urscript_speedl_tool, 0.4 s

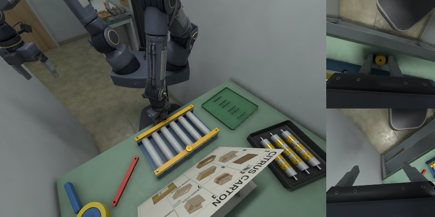R -523 325 473, 0 100 0, 100 0 -1, 110. L -70 639 431, 0 100 0, 74 0 67, 38. Base. Camera 1454, -7 78 63, 100 9 0

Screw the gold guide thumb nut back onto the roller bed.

speedl(in_tool([0.000, 0.000, 0.000, 0.00, 0.00, 0.00]), a=5) # right
rq_move(0) # right
speedl(in_tool([0.000, 0.000, 0.003, 0.00, 0.00, 0.00]), a=5) # left
rq_move(255) # left
set_base([0.000, 0.000, 0.000])
